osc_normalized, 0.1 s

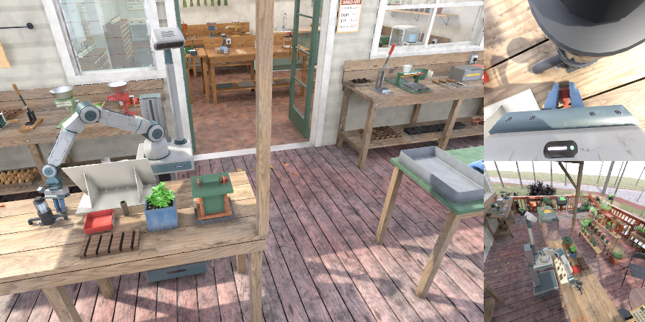R 378 -506 22, 29 -2 -96, -30 -95 -7, 19. Base. Camera 1790 224 1034, -85 16 -51, 20 98 -3

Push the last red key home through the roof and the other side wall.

[-0.004, -0.004, 0.011, 0.000, 0.000, 0.000, 1.00, 0.000, 0.000, 0.000]
